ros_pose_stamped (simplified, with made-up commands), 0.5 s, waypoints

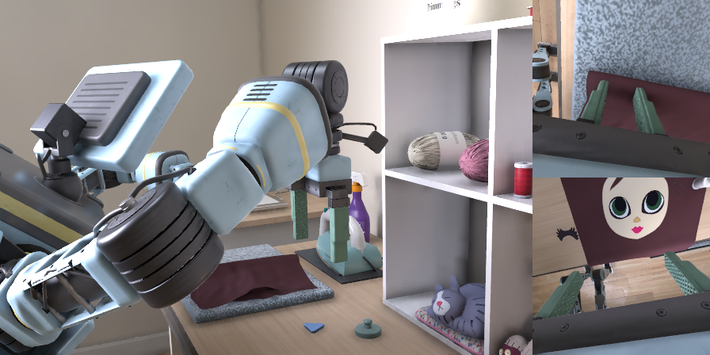R 487 -377 298, 0 0 -100, 0 -100 0, 110. L 484 290 78, 1 2 -100, 100 -1 1, 35. Camera 161 -1067 523, 34 92 -17, 94 -35 -4
right_pose: {position: {x: 0.4866, y: -0.3769, z: 0.2979}, orientation: {x: -1.000, y: 0.000, z: 0.000, w: 0.000}}
right_gripper: {position: 0.1100}
left_pose: {position: {x: 0.4842, y: 0.2903, z: 0.0784}, orientation: {x: -0.711, y: -0.703, z: -0.009, w: 0.003}}
left_gripper: {position: 0.0348}

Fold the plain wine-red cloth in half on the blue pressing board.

right_pose: {position: {x: 0.4867, y: -0.3766, z: 0.2982}, orientation: {x: -1.000, y: 0.000, z: 0.000, w: 0.000}}
left_pose: {position: {x: 0.4811, y: 0.2995, z: 0.0324}, orientation: {x: -0.711, y: -0.704, z: -0.009, w: 0.003}}
